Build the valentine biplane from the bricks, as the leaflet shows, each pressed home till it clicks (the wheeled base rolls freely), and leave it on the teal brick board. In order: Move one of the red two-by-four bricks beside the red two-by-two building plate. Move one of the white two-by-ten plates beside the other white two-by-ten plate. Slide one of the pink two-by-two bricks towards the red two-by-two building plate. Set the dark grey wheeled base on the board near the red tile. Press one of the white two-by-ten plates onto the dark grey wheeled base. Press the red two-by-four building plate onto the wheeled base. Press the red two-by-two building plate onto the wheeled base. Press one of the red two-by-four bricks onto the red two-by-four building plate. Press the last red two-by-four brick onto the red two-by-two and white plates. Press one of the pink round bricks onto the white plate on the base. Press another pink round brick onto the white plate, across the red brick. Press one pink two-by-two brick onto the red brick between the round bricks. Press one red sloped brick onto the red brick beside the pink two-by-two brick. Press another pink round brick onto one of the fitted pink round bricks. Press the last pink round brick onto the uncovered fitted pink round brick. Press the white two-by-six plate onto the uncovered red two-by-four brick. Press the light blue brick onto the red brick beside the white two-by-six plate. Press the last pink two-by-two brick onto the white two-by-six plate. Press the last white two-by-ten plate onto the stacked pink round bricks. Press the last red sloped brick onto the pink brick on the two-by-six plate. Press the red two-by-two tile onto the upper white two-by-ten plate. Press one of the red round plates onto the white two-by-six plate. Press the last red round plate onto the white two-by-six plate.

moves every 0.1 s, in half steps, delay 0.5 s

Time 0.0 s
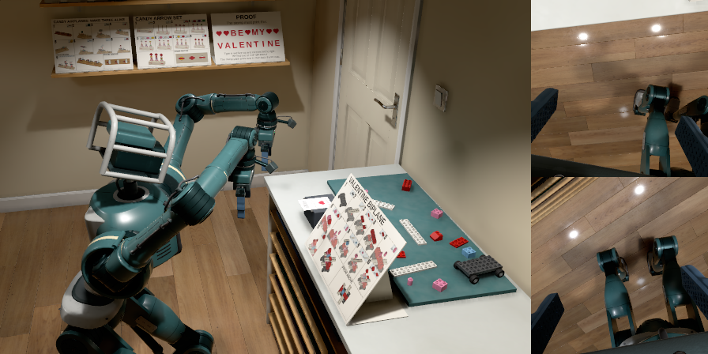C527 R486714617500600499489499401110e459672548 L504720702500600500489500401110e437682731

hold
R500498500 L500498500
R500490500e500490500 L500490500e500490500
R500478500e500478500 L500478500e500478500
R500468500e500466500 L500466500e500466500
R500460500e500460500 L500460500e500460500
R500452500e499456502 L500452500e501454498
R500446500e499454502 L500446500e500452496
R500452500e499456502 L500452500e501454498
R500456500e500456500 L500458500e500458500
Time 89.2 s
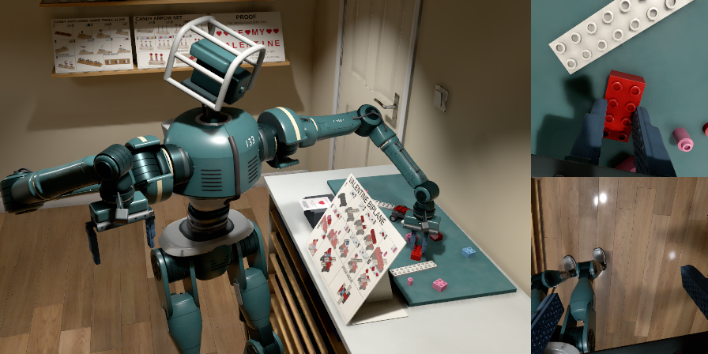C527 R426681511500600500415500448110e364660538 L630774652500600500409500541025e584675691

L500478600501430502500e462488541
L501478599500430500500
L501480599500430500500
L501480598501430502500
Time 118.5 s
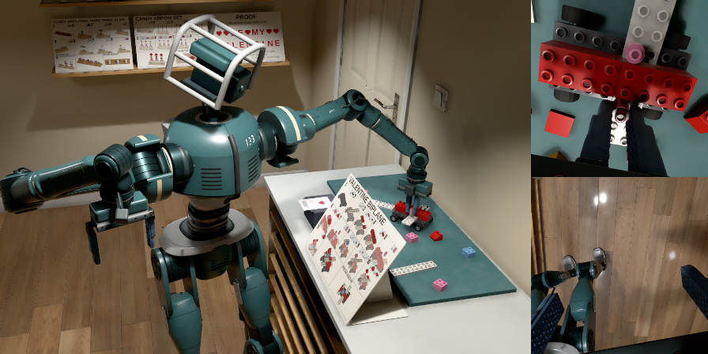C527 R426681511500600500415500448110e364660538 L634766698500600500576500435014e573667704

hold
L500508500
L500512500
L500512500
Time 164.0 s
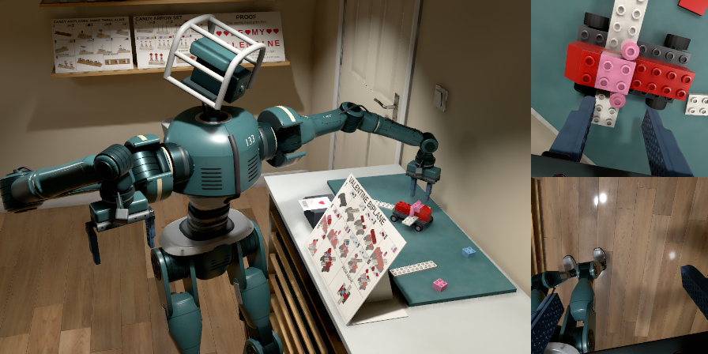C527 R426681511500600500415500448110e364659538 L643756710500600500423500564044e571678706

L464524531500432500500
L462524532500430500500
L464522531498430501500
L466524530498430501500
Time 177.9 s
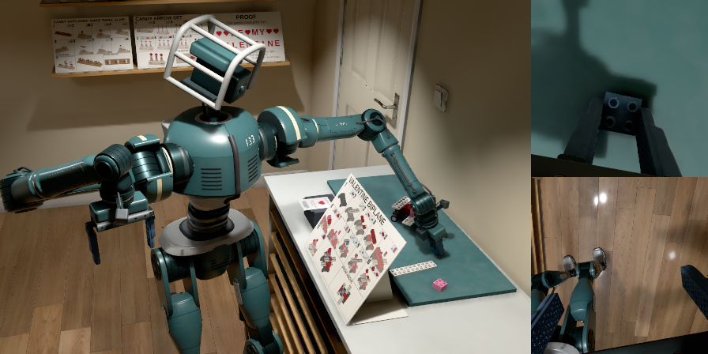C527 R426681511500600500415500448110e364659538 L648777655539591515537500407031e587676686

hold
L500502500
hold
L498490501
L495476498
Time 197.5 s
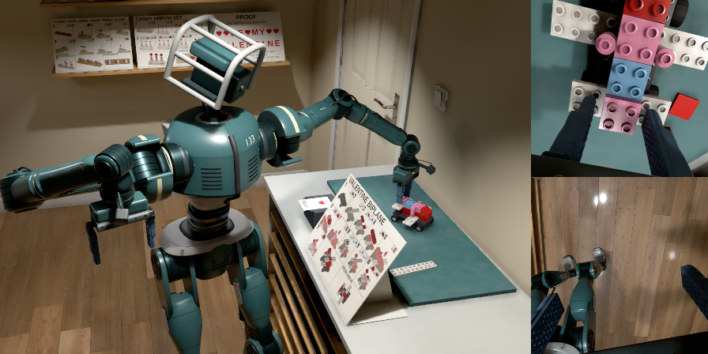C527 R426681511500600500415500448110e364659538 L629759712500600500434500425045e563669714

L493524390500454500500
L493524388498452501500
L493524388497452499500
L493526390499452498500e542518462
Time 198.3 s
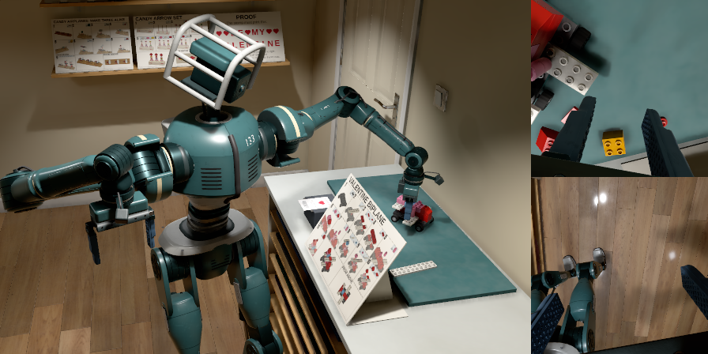C527 R426681511500600500415500448110e364659538 L625757675500600500472500404045e568665709

L494524405498458501500
L496522427500470500500
L496522451500482500500
L497516475
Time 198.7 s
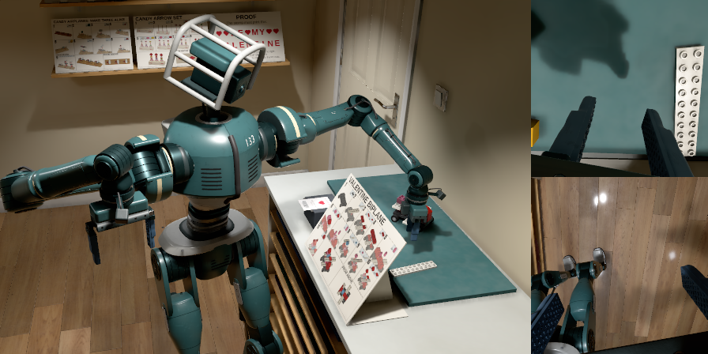C527 R426681511500600500415500448110e364659538 L624763652500600501506501400045e577670700

hold
L502502499
hold
L500500500
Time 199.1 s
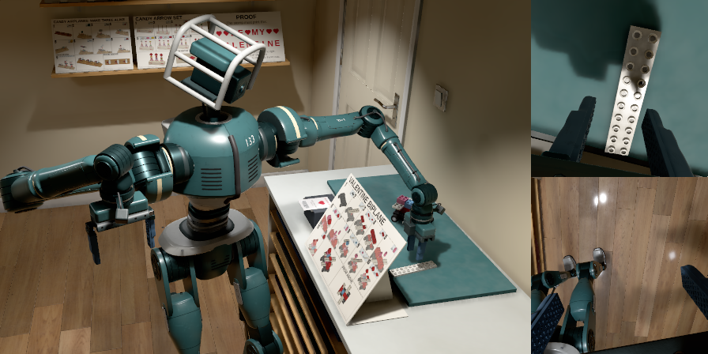C527 R426681511500600500415500448110e364659538 L623768633500600501532501405045e586674688

L500510500
L502528499
L502538499
L502532499
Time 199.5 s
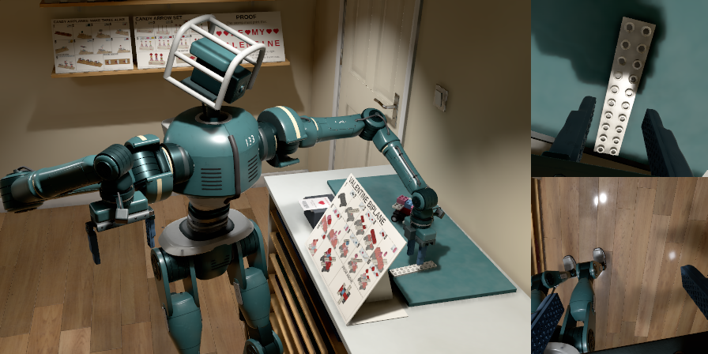C527 R426681511500600500415500448110e364659538 L622770631500600500534500406045e587676685

L498522501
L500512500
L500506500
L500502500
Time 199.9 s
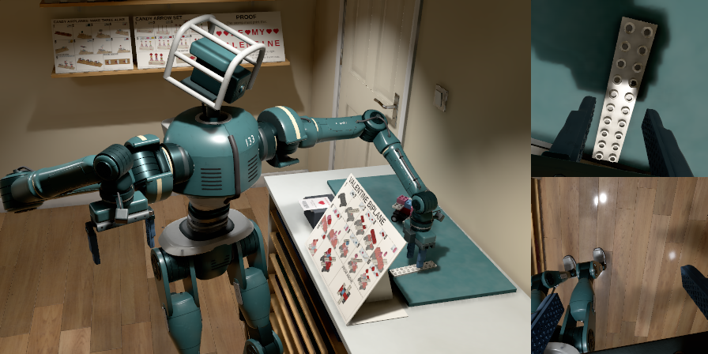C527 R426681511500600500415500448110e364659538 L623773631500600500533500406045e588676683

hold
L500500500500500500470
hold
L500500500
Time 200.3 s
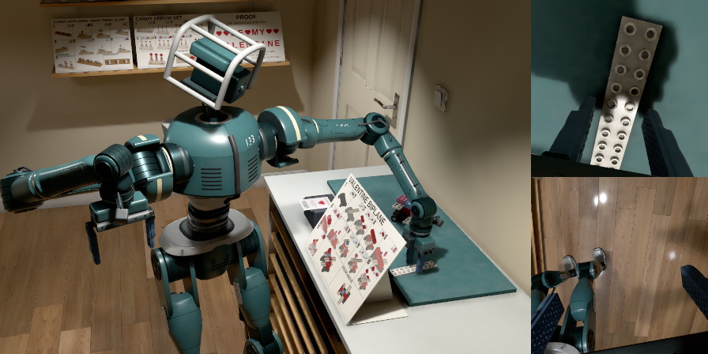C527 R426681511500600500415500448110e364659538 L623778631500600500533500406045e589678681

hold
hold
hold
hold
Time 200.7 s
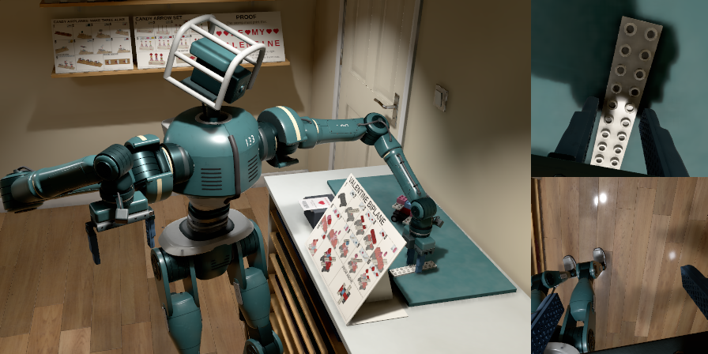C527 R426681511500600500415500448110e364659538 L623778631500600500533500406035e589678681

hold
L501476502
L503454510500498500500
L509442538500494500500
L517444567500492500500
L523452589500486500500
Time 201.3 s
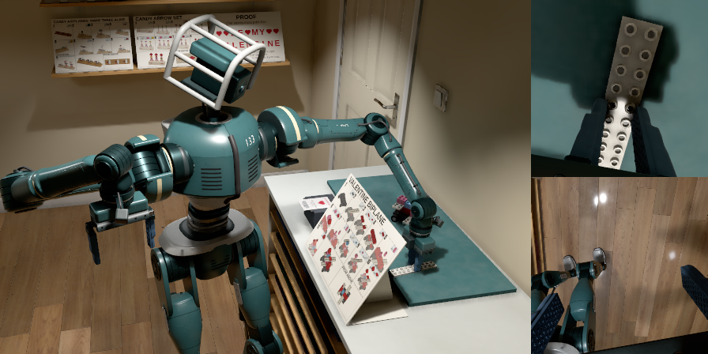C527 R426681511500600500415500448110e364659538 L623778631500600500533500406025e589678681

L526462594500480500500
L526466601500476500500
L527468602500474500500e466488545
L527468602500474500500e466490541
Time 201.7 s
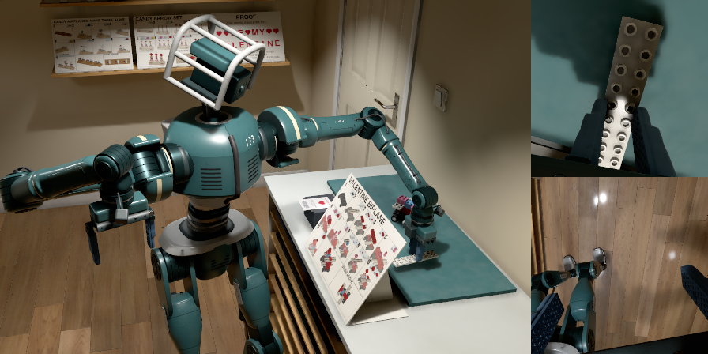C527 R426681511500600500415500448110e364659538 L624768637500600500536500407025e586675686

L526470601500476500500e470494534
L526470599500476500500
L526470601501476502500
L527470602500476500500
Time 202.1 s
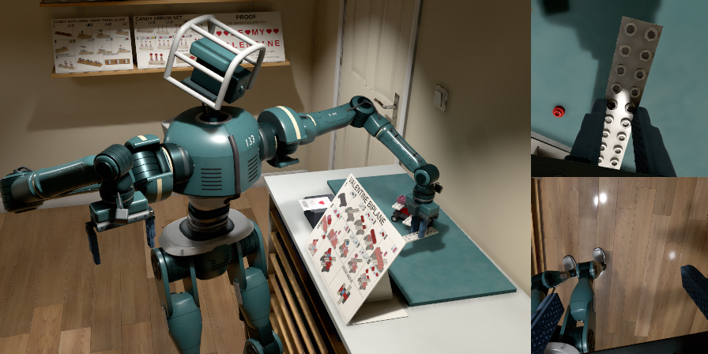C527 R426681511500600500415500448110e364659538 L629760657500600500549500413025e579670698

L526476601502478499500
L523496589502484499500
L519516571500490500500
L513530540500494500500
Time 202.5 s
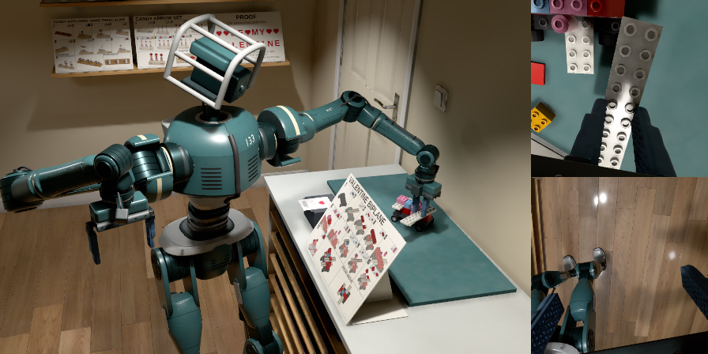C527 R426681511500600500415500448110e364659538 L635753678500600499564500423025e573668705

L505534515
L500522500
L499508498
hold
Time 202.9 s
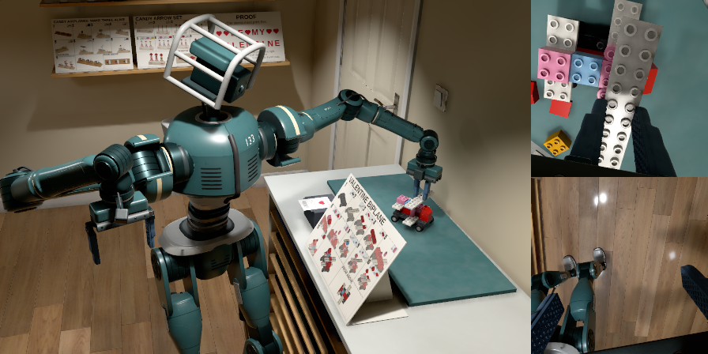C527 R426681511500600500415500448110e364659538 L640750698500600500574500433025e571668707

hold
L500502500
L500504500
L500506500
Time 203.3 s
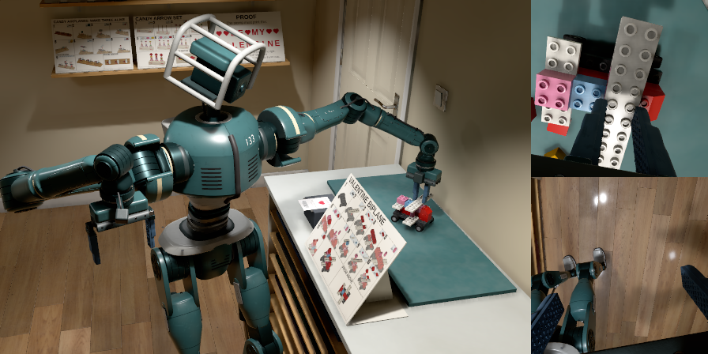C527 R426681511500600500415500448110e364659538 L641756701500600500576500435025e573669705

L500506500
L500506500
L500504500
hold
hold
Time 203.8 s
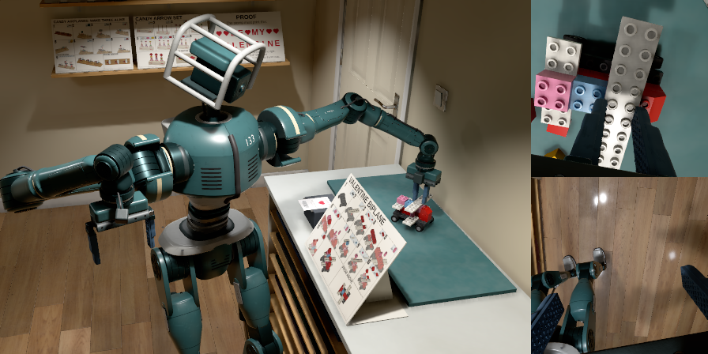C527 R426681511500600500415500448110e364659538 L641756702500600500576500435025e573669705

L500508500
L500514500
L500520500
L502526499
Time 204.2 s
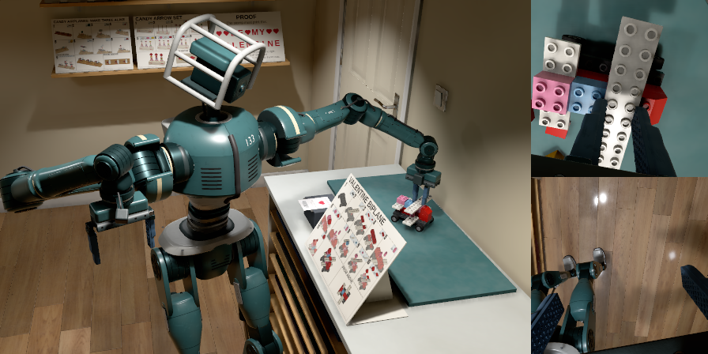C527 R426681511500600500415500448110e364659538 L641757702500600500576500435025e574670704

L500526500
L498528501
hold
L498524501
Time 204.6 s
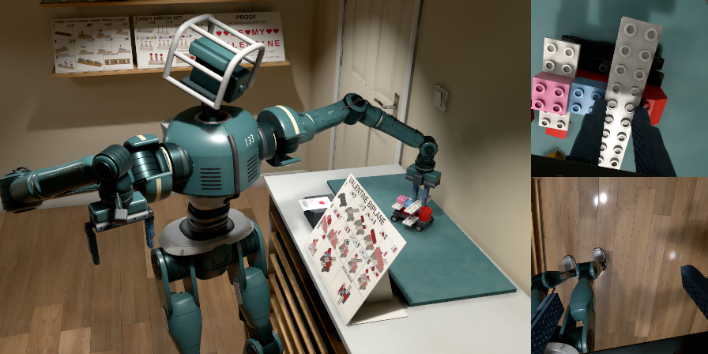C527 R425681511500600500415500448110e364659538 L641758702500600500576500435025e574670704

L498512501
L498500501
L500498500
hold
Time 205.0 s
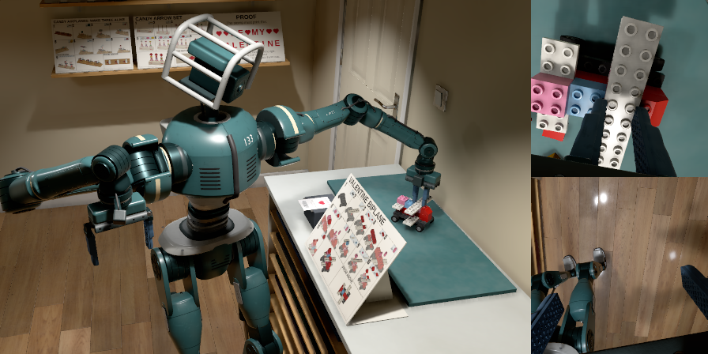C527 R425682510500600500415500448110e364659538 L641759702501600500576499435025e575670703

hold
L500498500
L500498500500500500510
L498498501500500500509
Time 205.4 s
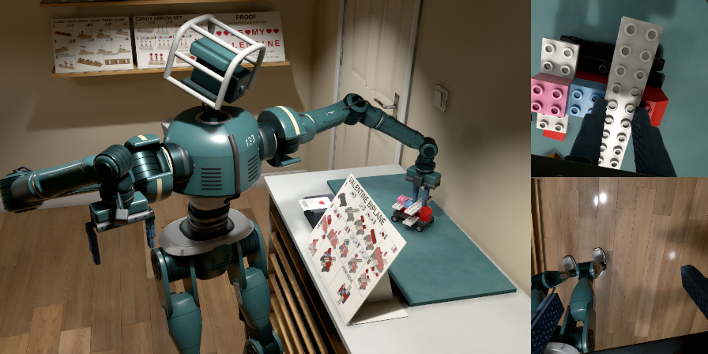C527 R426681511500600500415500448110e364659538 L641759702500600500576500435025e574670704

hold
L494490501
L486472502500500500510
L460468508500496500500
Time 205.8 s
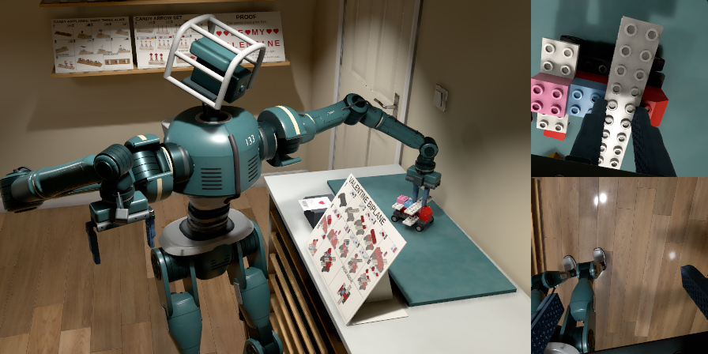C527 R426681511500600500415500448110e364659538 L641758702500600500576500435025e574670704

L426480516500490500500e431474555
L401494521500486500500e420470559
L395502522500484500500e416468552
L397516521501484502500e430474538
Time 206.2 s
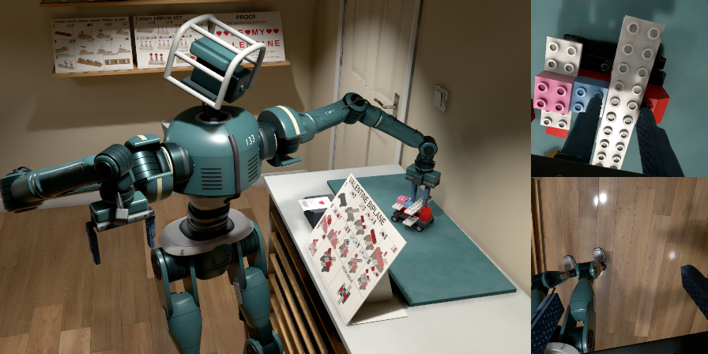C527 R426681511500600500415500448110e364659538 L640757702500600500576500435034e573670705

L400534519499484503500
L422554513498488501500
L451570508
L479568503500496500500
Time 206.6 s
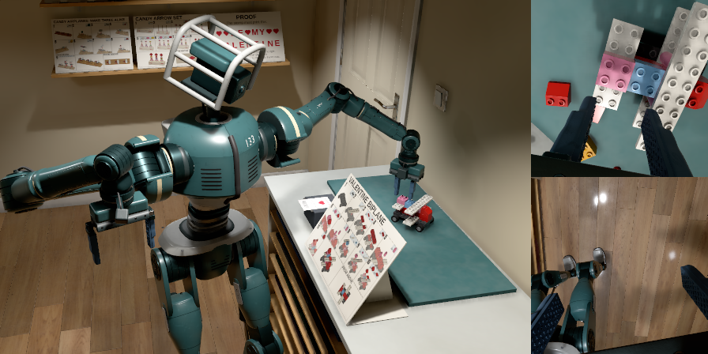C527 R426681511500600500415500448110e364660538 L624753705501600500580500440044e561664715

L496554500
L500532500
hold
hold
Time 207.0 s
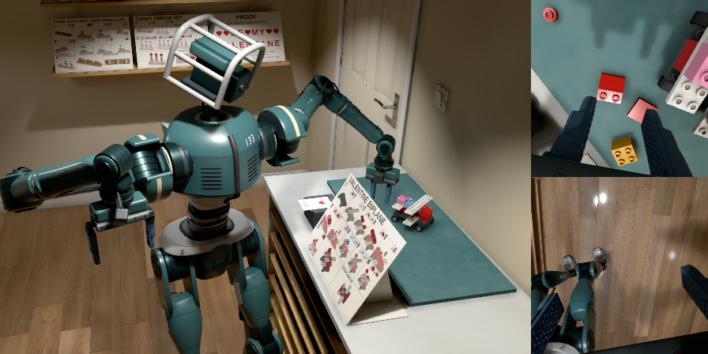C527 R425681511500600500415500448110e364659538 L606761709500600500586500449044e548660722

L501502502500500500504
L500512500
L500522500500498500500
L500526500
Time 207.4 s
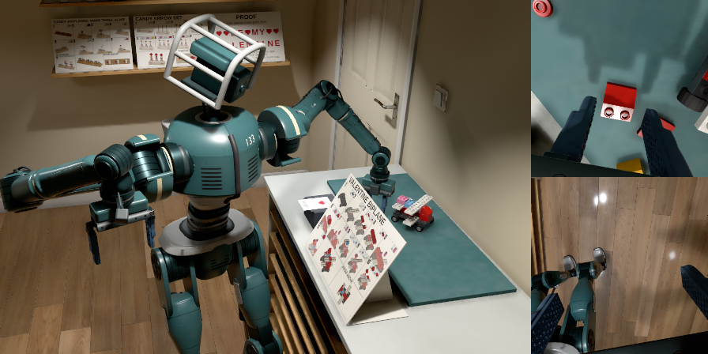C527 R426681511500600500415500448110e364659538 L604771709500600500586500450044e551664720

L500524500
L500516500
L499510498
hold
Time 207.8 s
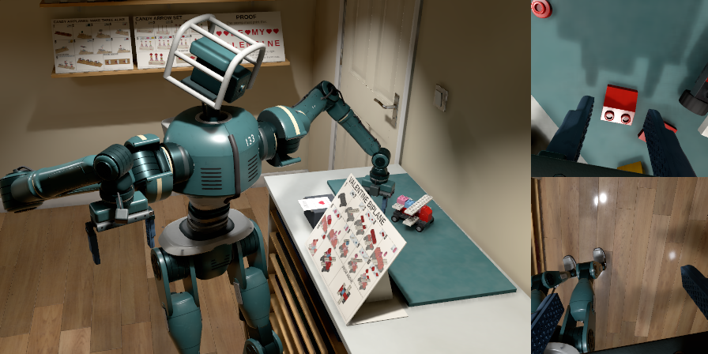C527 R426681511500600500415500448110e364659538 L604773709500600500586500450048e552665720

hold
L500500500500500500473
hold
hold
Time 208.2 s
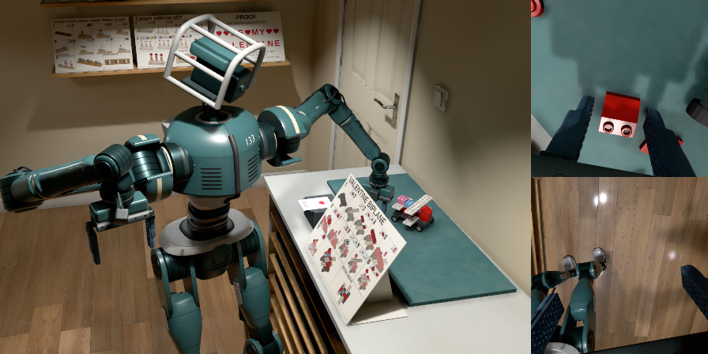C527 R426681511500600500415500448110e364659538 L604777709500600500587500450048e554667719

hold
hold
hold
hold
hold
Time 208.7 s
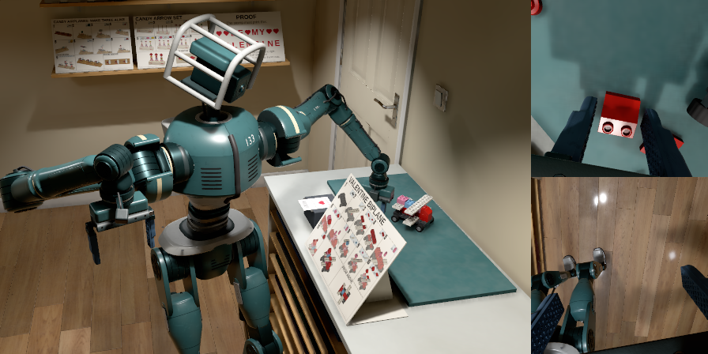C527 R426681511500600500415500448110e364659538 L604777709500600500587500450038e554667719

L500476500
L500450500
L501428502e469472513
L503420501500502500500e464470513
L505432502500512500500
L510450502500526500500
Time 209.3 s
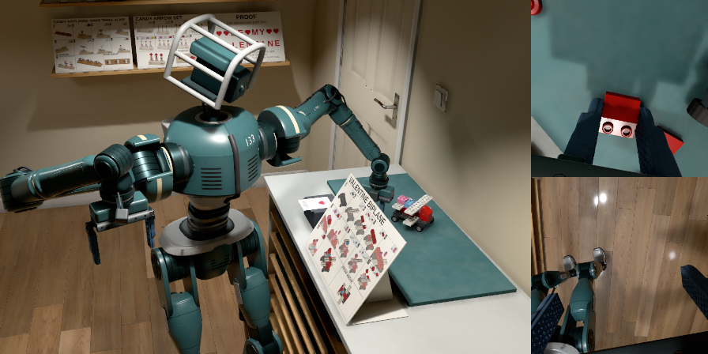C527 R426681511500600500415500448110e364659538 L604777709500600500587500450031e554667719

L514464502500544500500
L520466504500556500500
L525472506500564500500
L530476503500568500500
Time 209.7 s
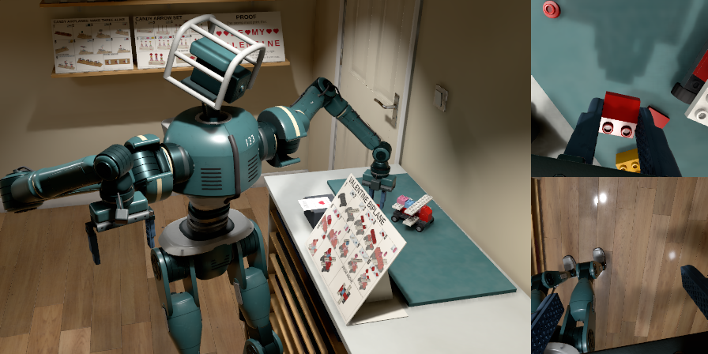C527 R426681511500600500415500448110e364659538 L605764709500600500587500450031e548661722

L535484503500570500500
L538490504500570500500
L540496505500568500500
L540498505502568499500
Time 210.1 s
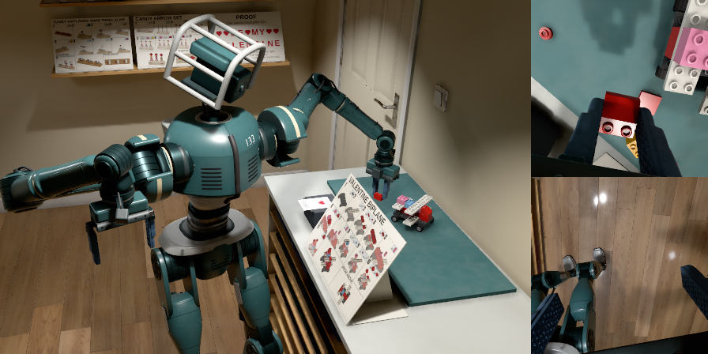C527 R426681511500600500415500448110e364659538 L608755709500600500569500427031e546659722

L538500506502570499500e524524490
L534502506499568498500
L530504503499568498500
L529504504502566499500
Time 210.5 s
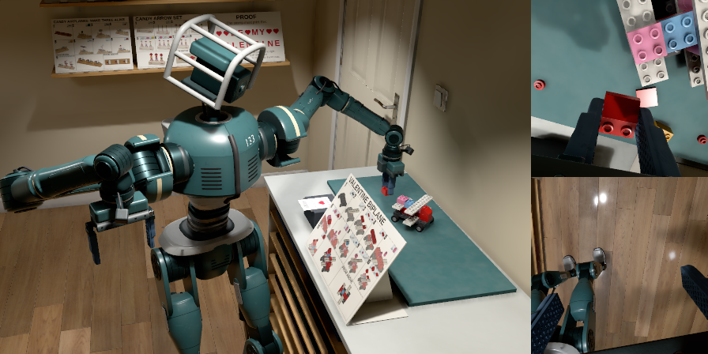C527 R426681511500600500415500448110e364659538 L615751710500600500525500403031e549661721

L526504503502556499500
L520506504500542500500
L512512503500526500500
L507516501500512500500
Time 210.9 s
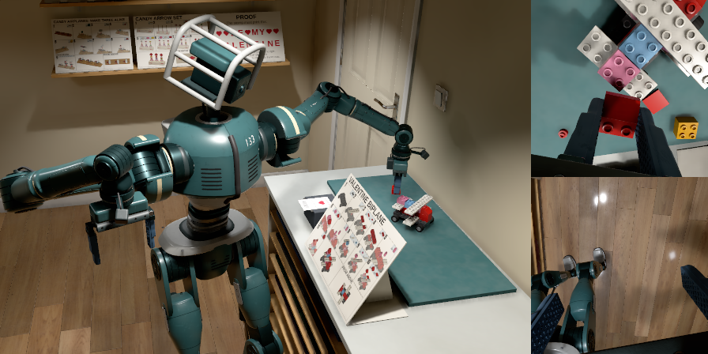C527 R426681511500600500415500448110e364660538 L623751711500600500475500403031e554666719

L504512500
hold
L500500500
hold
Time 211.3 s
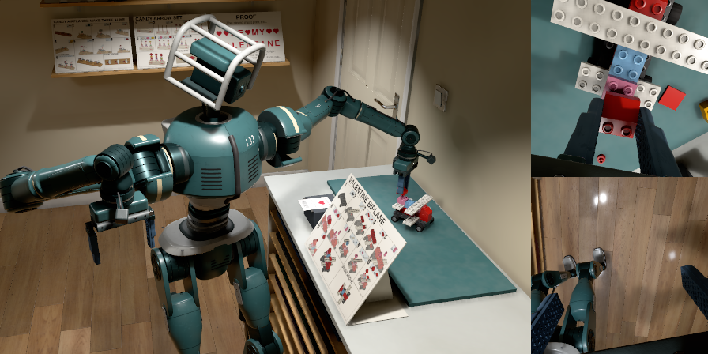C527 R426681511500600500415500448110e364659538 L628752712500600500439500421031e559668717

hold
L501502497
L500506496503500501500
L500506496
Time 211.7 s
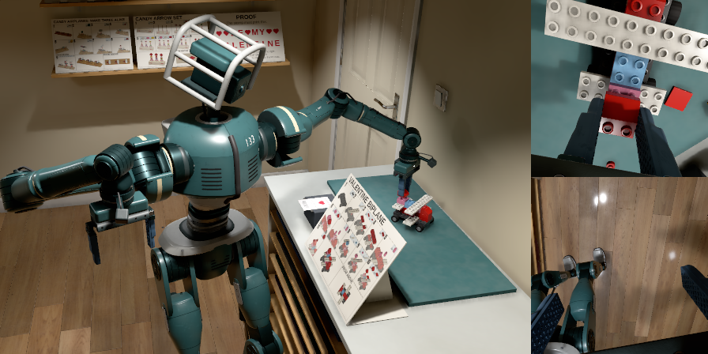C527 R426681511500600500415500448110e364659538 L629754712500600500434500424031e560669716

L501506497
L502506499
L500506500
hold
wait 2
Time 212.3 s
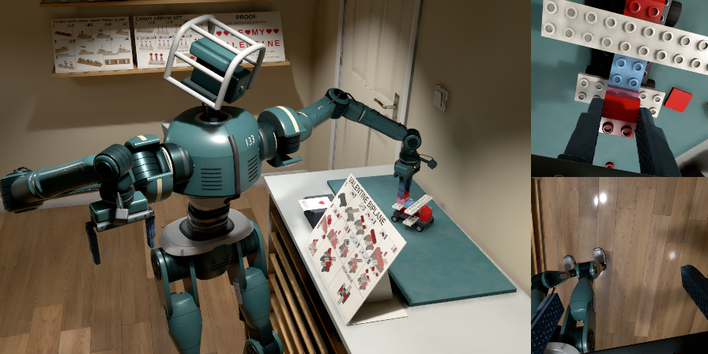C527 R426681511500600500415500448110e364659538 L629755712500600501434501424031e561669715

L500506500
L500514500
L500520500
L500526500
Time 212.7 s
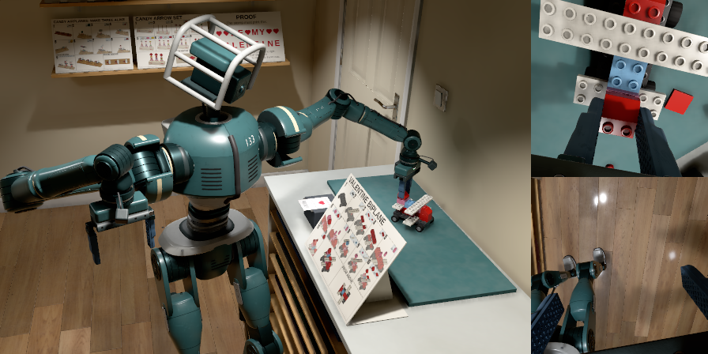C527 R426681511500600500415500448110e364659538 L629756712500600501434501424031e561670715

hold
hold
L500512500
L498504501
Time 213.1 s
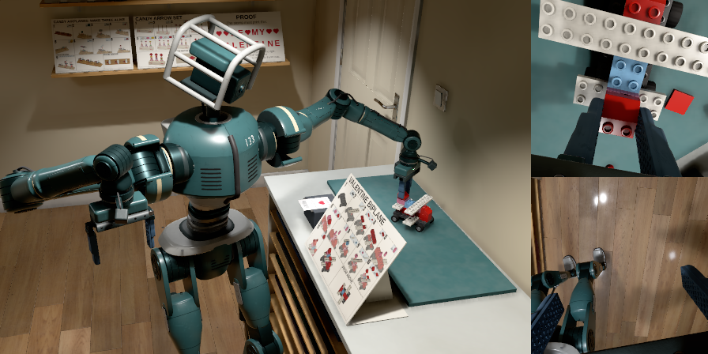C527 R425681511500600500415500448110e364659538 L629756712500600501434501424031e562670715

L500500500
hold
hold
L500500500500500500510
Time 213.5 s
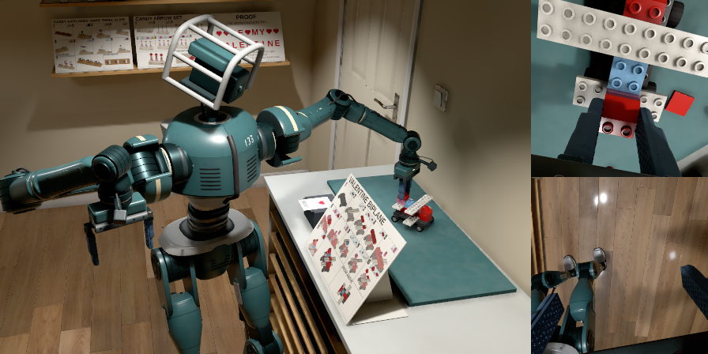C527 R425682511500600500415500448110e364659538 L629757712500600501435501424031e562670714

L500500500500500500509
hold
hold
L498498501
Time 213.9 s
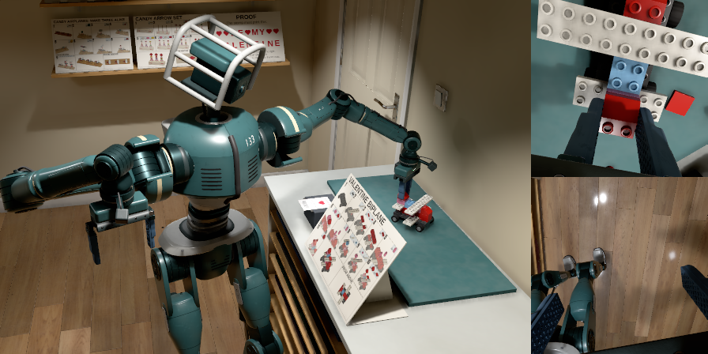C527 R426681511500600500415500448110e364660538 L629757712500600501435501424031e562670715

L500480500
L496458497500500500505
L481444483498504501500
L459444466498506501500
L441466451500508500500
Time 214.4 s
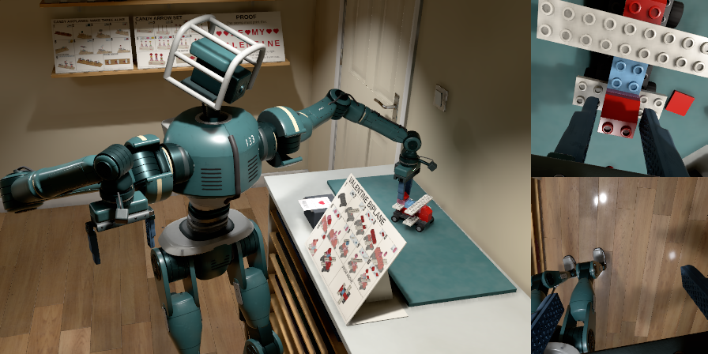C527 R426681511500600500415500448110e364659538 L629757712500600501435501424040e562670715

L432496442500510500500e453486523
L441538446498512501500
L456570459497512499500
L475582476
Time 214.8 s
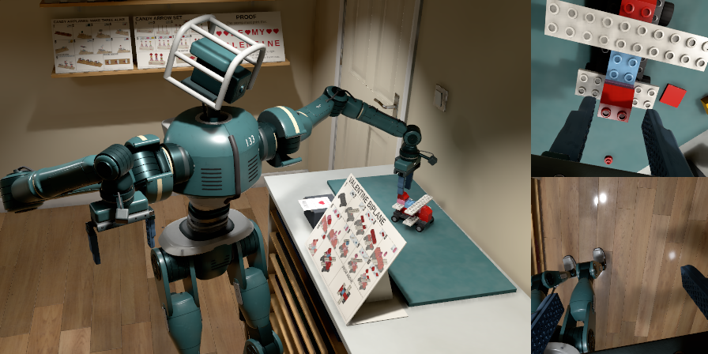C527 R426681511500600500415500448110e364659538 L628749710500600501434500425045e558667717

L491576491
L499560498
L500542500
L500522500
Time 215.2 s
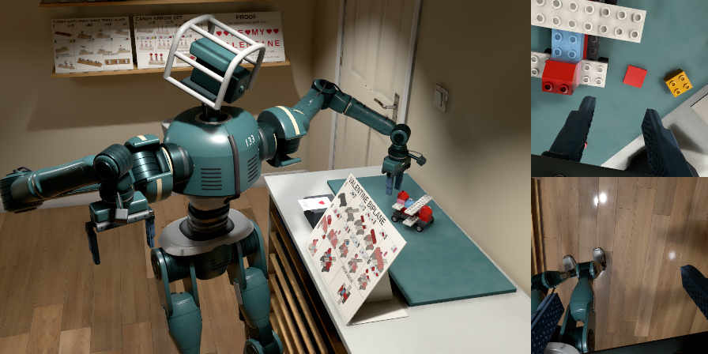C527 R425681511500600500415500448110e364659538 L615748699500600501429501430045e550663721

hold
hold
hold
L499524498500504500500
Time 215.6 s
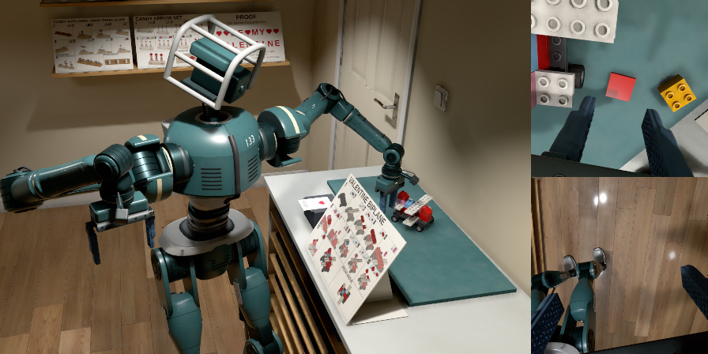C527 R426681511500600500415500448110e364659538 L612763696500600500427500432045e553667719

L501548497500506500500
L501552497e522524490
L502540499
L500526500
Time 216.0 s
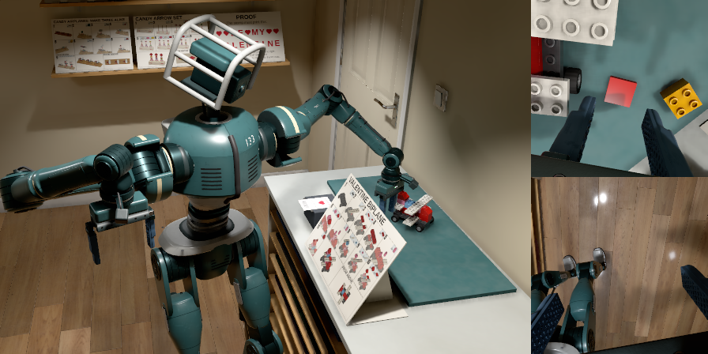C527 R426681511500600500415500448110e364659538 L612766696500600500427500432045e555668719

L500518500
L498512501
L500506500
hold
